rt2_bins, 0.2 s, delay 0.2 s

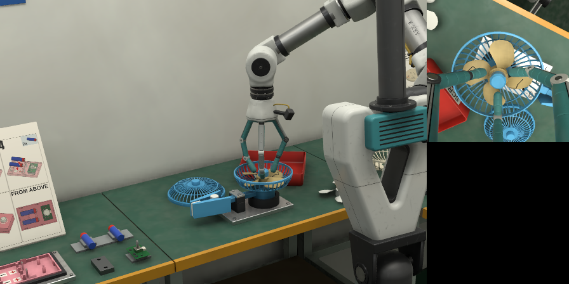R 495 36 905, 0 0 -100, 1 100 0, 44, tips 0 -28 199, 24 14 200, -25 14 200. Camera -1064 831 1624, 87 -36 -34, -40 -91 -4

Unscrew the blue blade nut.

0 128 128 128 128 128 128 243 128 131 128 126 126 127 130 126 127
